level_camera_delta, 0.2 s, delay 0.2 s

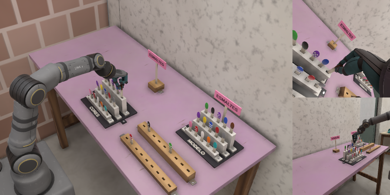R -109 890 1097, 4 100 3, 84 -5 54, 0, tips 13 33 105, 15 46 106, 6 37 55. Base. Camera 1046, 0 66 75, 100 0 0

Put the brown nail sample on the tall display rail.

R500501502500500500501t502509497i501491497m500500500 B500500500
